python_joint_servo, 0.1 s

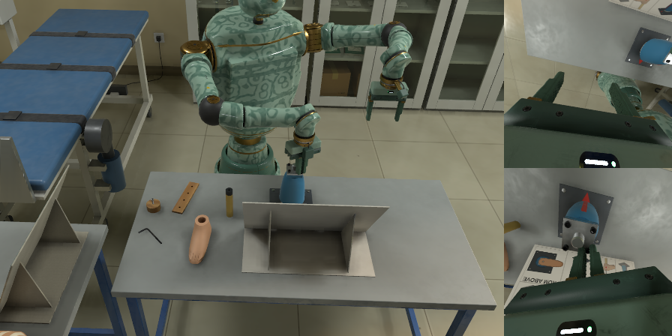R joints 93 13 -90 83 117 -105 104, 516 -23 903, 1 0 -100, 0 100 0, 8. L joints 117 44 -97 88 142 -118 58, 541 261 1063, 1 0 -100, -43 -90 0, 85. Torso joints 284. Base. Camera 1544 -666 1868, -71 32 -62, 40 92 1
right.servo_j([1.620, 0.229, -1.573, 1.450, 2.035, -1.841, 1.809])
right.gripper.move(0.008)
left.servo_j([2.050, 0.770, -1.691, 1.538, 2.477, -2.056, 1.017])
left.gripper.move(0.085)
torso.move(0.284)
base.move(0.000, 0.000, 0.000)

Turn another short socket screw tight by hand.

right.servo_j([1.652, 0.225, -1.613, 1.444, 2.054, -1.802, 2.057])
right.gripper.move(0.018)
